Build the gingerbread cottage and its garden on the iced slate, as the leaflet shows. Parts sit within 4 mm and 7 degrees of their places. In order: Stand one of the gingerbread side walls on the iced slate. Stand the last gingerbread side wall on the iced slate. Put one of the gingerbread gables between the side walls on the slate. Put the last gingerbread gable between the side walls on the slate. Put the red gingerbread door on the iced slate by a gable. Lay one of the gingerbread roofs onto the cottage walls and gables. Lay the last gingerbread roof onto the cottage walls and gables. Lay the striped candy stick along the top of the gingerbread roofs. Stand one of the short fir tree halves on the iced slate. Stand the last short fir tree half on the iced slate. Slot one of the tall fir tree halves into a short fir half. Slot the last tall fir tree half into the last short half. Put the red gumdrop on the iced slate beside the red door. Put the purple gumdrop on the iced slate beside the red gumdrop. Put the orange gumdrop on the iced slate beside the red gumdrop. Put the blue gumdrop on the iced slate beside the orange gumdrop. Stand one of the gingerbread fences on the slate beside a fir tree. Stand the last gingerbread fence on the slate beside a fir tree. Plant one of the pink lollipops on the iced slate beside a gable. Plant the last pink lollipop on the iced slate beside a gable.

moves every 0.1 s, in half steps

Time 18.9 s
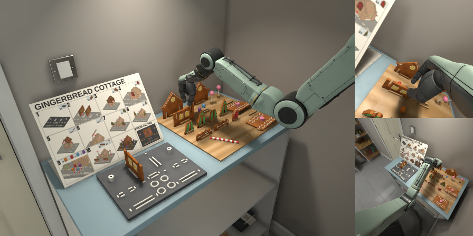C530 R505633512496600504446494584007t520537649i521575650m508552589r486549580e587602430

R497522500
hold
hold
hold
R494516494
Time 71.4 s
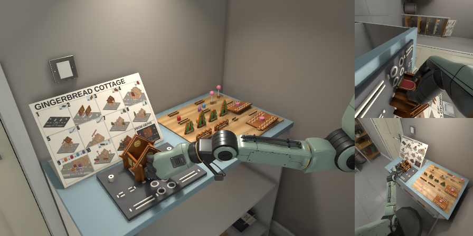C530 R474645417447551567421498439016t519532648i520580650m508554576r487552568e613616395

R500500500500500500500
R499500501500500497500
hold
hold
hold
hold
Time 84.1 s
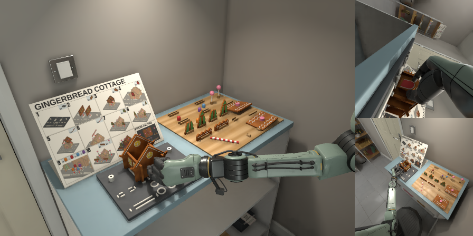C530 R477644416437523574423489437016t520533649i520580650m508554576r487552568e621616394

R503502497507500507500
R504502499505500509500
R503502497504500507500
R503502497506500506500
R501502499507502507500
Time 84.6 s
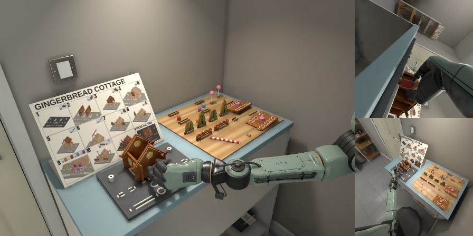C530 R477644415436516575424487437016t520533649i520580650m508554576r487552568e621616394

R503500497505500509500
hold
hold
hold
hold
R500502500
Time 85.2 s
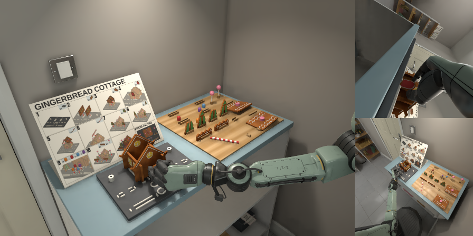C530 R478644415435512575424486436016t520533649i520580650m508554576r487552568e621616394

R501506499503500500500
R503510497
R503510497
R500508500
hold
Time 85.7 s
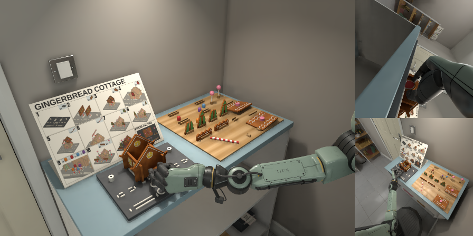C530 R478646415435511575424487436016t520533649i520580650m508554576r487552568e621616394

R501502501
hold
R501502501501500499500
R500500500503500497500
R499500499506500494500
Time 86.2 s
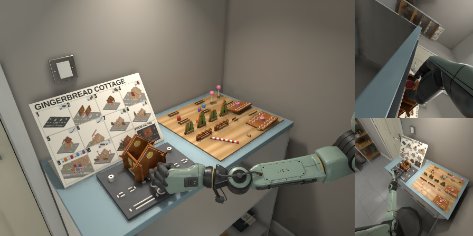C530 R478646415435511575424489436016t520533649i520580650m508554576r487552568e621616394

R496502498509500489500
R494502497510500488500t500509498i501489498
R499502496506500492500
hold
R500498500496500496500
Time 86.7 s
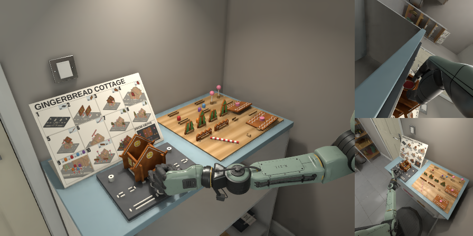C530 R478647414436512576423498436015t520533649i520580650m508554576r487552568e621616394

R499496501492500494500
R497496503492500494500
R496498504490500493500
R497496506490500493500
R498496504490500493500
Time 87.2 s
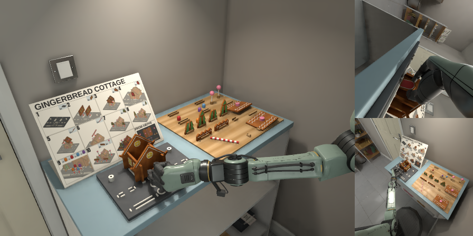C530 R477646415437522575423497436015t520533649i520580650m508554576r487552568e620616394

R497496503490500493500
R496498504490500493500
R496498507489500491500
R496496507486500488500
R494498506485500487500
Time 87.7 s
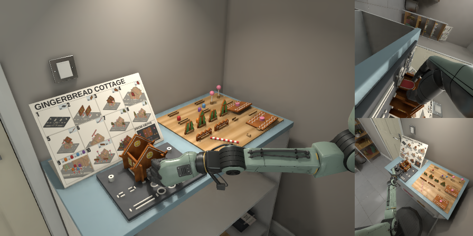C530 R476646416440536571423497436015t520533649i520580650m508554576r487552568e619616394

R494498508482500487500
R493498510481500485500
R493500507486500488500
R497502503493500496500
hold
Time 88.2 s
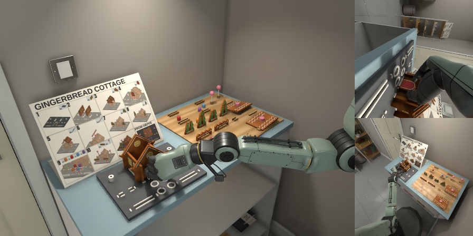C530 R475646417443549566423496437016t518532649i520580650m508554576r487552568e615616395

hold
Rt502509498i501490497
Rt501504499i501495499
R499502501t500499500i500501500
hold
R500500500i500501500
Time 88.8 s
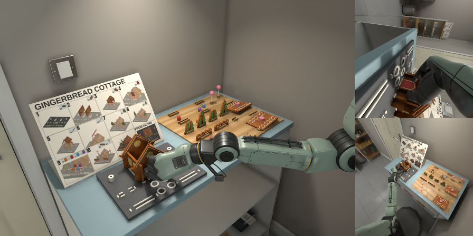C530 R475646417443549566423496437018t518531649i520582650m508554576r487552568e615616395

Rt500499500i500501500
Ri500501500
Rt500496500i499503500
R501496499
R506482494t501496500i500502500
R510462488
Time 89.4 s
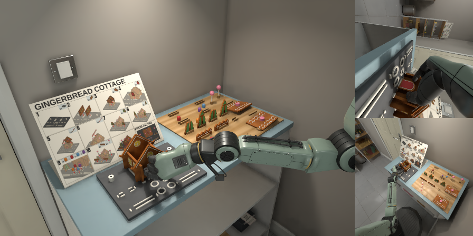C530 R475644417443549566423496437023t518527649i519585651m508554576r487552568e615616395

R519444485t501500500m500499503r500499502
R527430485499502499500t500502500m500498508r500498506
R540422495496508498500t500502500i500499499m500498509r500499506
R555424511494514497500m500499509r500499507
R567442533492518497500i500499500m500500506r500499506
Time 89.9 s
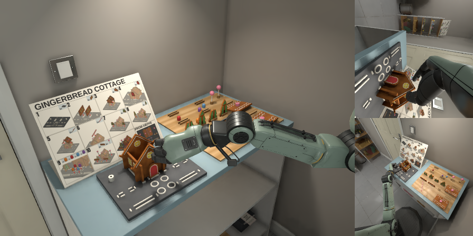C530 R485626415447551568420495441021t519528649i520585650m508552585r487550574e621616394

R572460553490522496500m500500503r500498505
R573480566490524496500m500501502
R572492573489524497500
R570498574489526497500
R572500575490526496500m500500501
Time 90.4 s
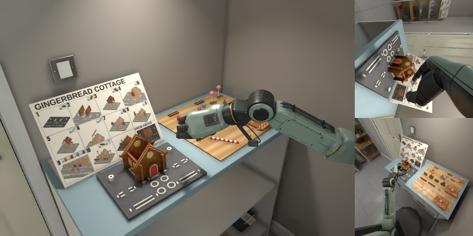C530 R505620432463560571409492459021t519528649i520584650m508553589r487548579e632616393

R570502577490526496500
R569500578490526496500
R567500580490526496500
R563500581490526496500
R562500582490524496500
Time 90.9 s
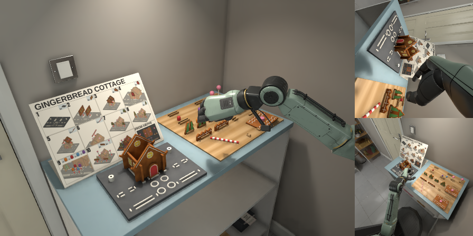C530 R525621453481568570402492481021t519528649i520584650m508552589r487548579e636616389

R560500586490524496500
R557500589489526494500
R554500589490526493500
R551500592490526496500
R549500595490524496500
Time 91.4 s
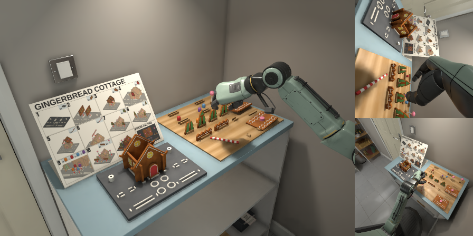C530 R541621476498576565400495504021t519528649i520584650m508552589r487548579e629616390

R547500596490524496500
R546500597490524496500
R541500599490524496500
R539500599490524496500
R537500600490524496500
